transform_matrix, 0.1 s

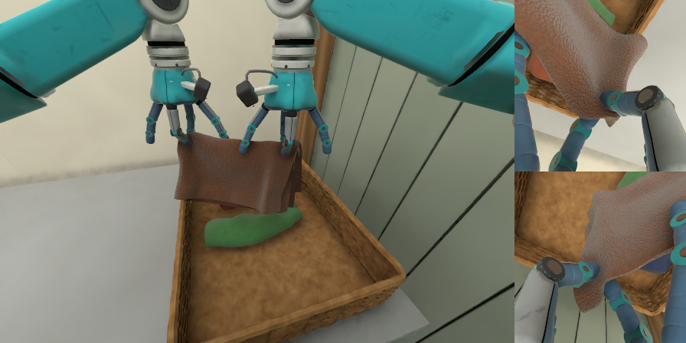R 465 -31 299, 0 -1 -100, 100 3 0, 4, tips 0 -10 120, 76 0 122, 0 8 119, -75 0 122. L 496 160 297, 0 1 -100, -100 -4 0, 3, tips 0 9 120, 76 0 122, 0 -7 119, -76 0 122. Base. Head 3 34. Camera 164 4 453, 82 4 -57, 5 -100 0
right matrix: -0.030 1.000 -0.003 0.465 1.000 0.030 -0.008 -0.031 -0.008 -0.004 -1.000 0.299; gripper: 0.004; thumb: 0.000 -0.010 0.120; index: 0.076 0.000 0.122; middle: 0.000 0.008 0.119; ring: -0.075 0.000 0.122
left matrix: 0.035 -0.999 0.001 0.496 -0.999 -0.035 0.012 0.160 -0.012 -0.001 -1.000 0.297; gripper: 0.003; thumb: 0.000 0.009 0.120; index: 0.076 0.000 0.122; middle: 0.000 -0.007 0.119; ring: -0.076 0.000 0.122
base: 0.000 0.000 0.000
head: 0.051 0.601

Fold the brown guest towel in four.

right matrix: -0.028 1.000 -0.003 0.466 1.000 0.028 -0.008 -0.031 -0.008 -0.003 -1.000 0.298; gripper: 0.000; thumb: 0.000 0.008 0.108; middle: 0.000 -0.016 0.100
left matrix: 0.034 -0.999 0.002 0.497 -0.999 -0.034 0.012 0.160 -0.011 -0.002 -1.000 0.297; gripper: 0.000; thumb: 0.000 -0.008 0.108; middle: 0.000 0.017 0.100
base: -0.002 0.000 -0.003
